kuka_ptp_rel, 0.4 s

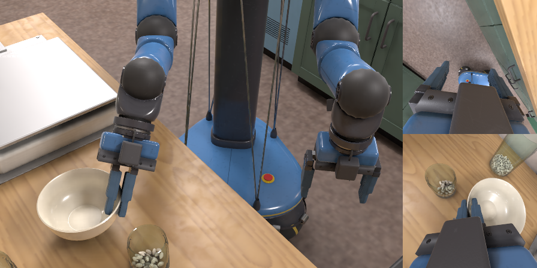R joints -8 39 75 -13 -71 -10, 794 -160 927, 71 -11 -70, 17 -93 32, 12. L joints 0 49 65 0 -114 0, 683 216 902, 0 0 -100, 0 -100 0, 94. Torso joints 580. Camera 1276 44 1557, -73 -9 -67, -13 99 1

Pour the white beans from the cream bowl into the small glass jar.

R: PTP_REL {A1 0.00, A2 -0.92, A3 -2.09, A4 -0.28, A5 2.92, A6 0.74}
R: GRIP(0.0)
L: PTP_REL {A1 0.02, A2 0.02, A3 -0.08, A4 0.02, A5 0.05, A6 -0.02}
